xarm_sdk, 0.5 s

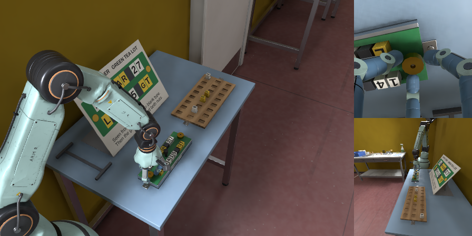R -72 -433 47, 1 1 -100, 50 86 1, 31, tips 0 -23 147, 20 12 147, -21 12 147. Base. Camera -630 26 1049, 48 -52 -71, -74 -68 0
arm.set_servo_cartesian([-71.9, -433.0, 46.9, 179.4, 0.2, 149.8])
arm.set_gripper_position(183)
arm.move_thumb(0.0, -22.7, 146.7)
arm.move_index(20.1, 12.2, 147.2)
arm.move_middle(-20.5, 11.5, 146.7)
base.move(0.0, 0.0, 0.0)

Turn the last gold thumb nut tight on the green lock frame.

arm.set_servo_cartesian([-72.1, -433.5, 47.1, 179.5, 0.2, 140.6])
arm.set_gripper_position(50)
arm.move_thumb(0.0, -12.0, 144.4)
arm.move_index(8.4, 4.9, 143.2)
arm.move_middle(-9.3, 5.3, 143.2)
base.move(0.1, 0.0, 0.0)
